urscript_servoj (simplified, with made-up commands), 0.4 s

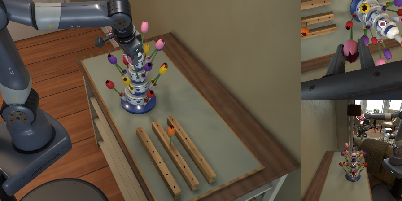R joints 42 9 82 17 79 -29, 401 -217 417, 31 11 -94, 22 96 19, 25. Torso joints 549. Base. Camera -223 -837 1075, 54 47 -70, 65 -76 0
servoj([0.7281, 0.1613, 1.4396, 0.3018, 1.3845, -0.5047])
rq_move(198)
set_torso([0.549])
set_base([0.000, 0.000, 0.0000])

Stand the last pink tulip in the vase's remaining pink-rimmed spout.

servoj([0.5261, 0.1173, 1.4844, 0.3354, 1.2952, -0.3612])
rq_move(203)
